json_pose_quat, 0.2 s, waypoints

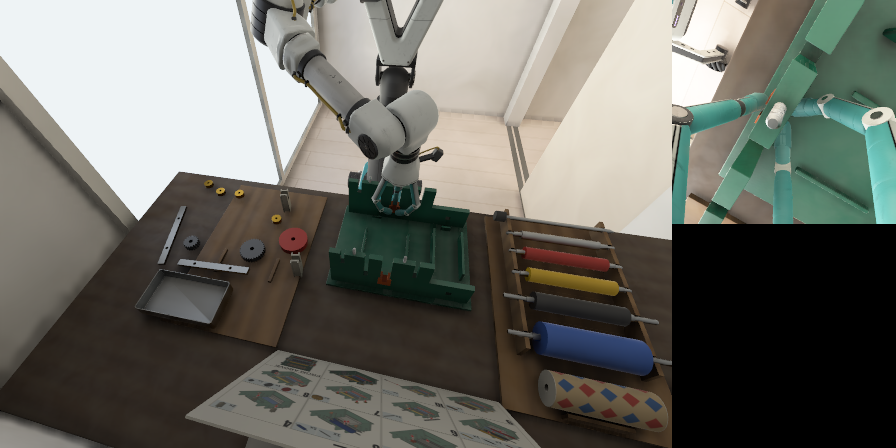R 566 63 49, -15 0 -99, 99 1 -15, 16, tips 0 -22 203, 10 4 199, -10 4 199. Base. Camera 1109 58 644, -61 -17 -77, -22 97 -4
{"arm": {"position": [0.566, 0.063, 0.049], "rotation": [0.051, -0.703, -0.707, 0.053], "gripper": 0.016, "thumb": [0.000, -0.022, 0.203], "index": [0.010, 0.004, 0.199], "middle": [-0.010, 0.004, 0.199]}, "base": [0.000, 0.000, 0.000]}

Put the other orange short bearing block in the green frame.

{"arm": {"position": [0.565, 0.063, 0.049], "rotation": [0.048, -0.703, -0.707, 0.053], "gripper": 0.019, "thumb": [0.000, -0.033, 0.202], "index": [0.014, 0.006, 0.199], "middle": [-0.014, 0.006, 0.199]}, "base": [0.000, 0.000, 0.001]}
